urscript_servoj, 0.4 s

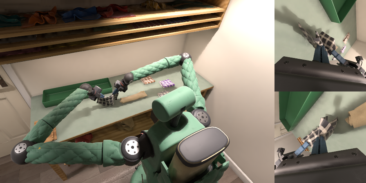R joints 110 29 -104 119 86 -42 -62, 663 135 141, 24 58 -78, -31 -72 -63, 2. L joints 101 70 -95 124 107 -55 -108, 665 241 141, 23 -58 -78, 29 -72 63, 2. Torso joints 456. Base. Camera -263 420 1045, 64 -36 -68, -45 -89 4
servoj([1.9187, 0.5090, -1.8236, 2.0710, 1.4950, -0.7309, -1.0774]) # right
rq_move(250) # right
servoj([1.7583, 1.2268, -1.6498, 2.1645, 1.8691, -0.9642, -1.8833]) # left
rq_move(250) # left
set_torso([0.456])
set_base([0.000, 0.000, 0.0000])

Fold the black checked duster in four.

servoj([1.8294, 0.5305, -1.7554, 2.0149, 1.7240, -0.7017, -1.5411]) # right
rq_move(253) # right
servoj([1.6899, 1.2005, -1.5960, 2.0905, 2.0721, -1.0214, -2.2509]) # left
rq_move(255) # left
set_torso([0.457])
set_base([0.000, 0.000, 0.0001])
